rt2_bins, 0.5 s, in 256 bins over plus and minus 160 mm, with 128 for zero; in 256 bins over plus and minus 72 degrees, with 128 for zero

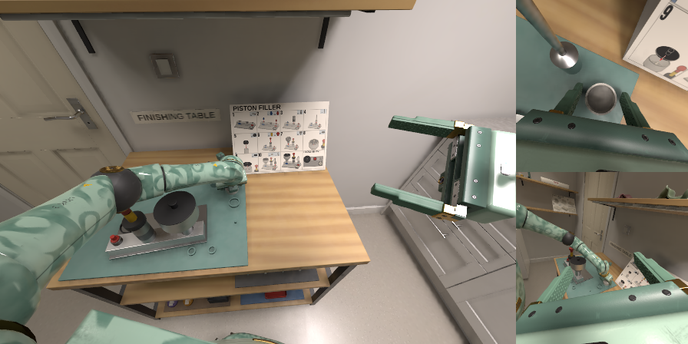R 377 -134 445, 30 95 -7, 89 -25 39, 110. L 603 226 31, 42 22 -88, 47 -88 0, 68. Base. Camera 129 16 626, 69 14 -71, 20 -98 0

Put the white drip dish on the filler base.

0 128 128 128 128 128 128 0 128 128 128 128 128 128 156 128 128 128
